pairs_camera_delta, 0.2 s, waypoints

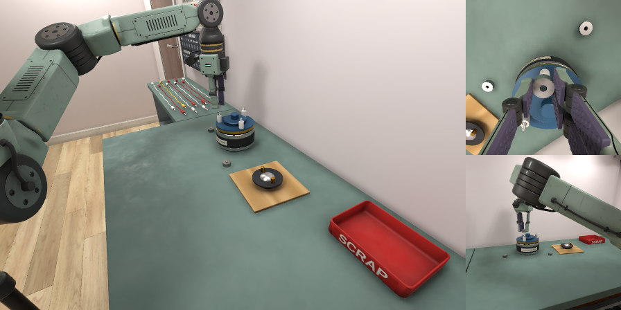R -54 -177 737, 4 84 54, 26 -53 81, 23. Base. Camera 403, -4 -84 -54

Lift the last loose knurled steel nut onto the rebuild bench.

position x=-62 y=+24 z=+5 rotation rx=+0.6 ry=+14.5 rz=+9.6 grip=-5 | base forward=+0 left=+0 turn_left=+0.0
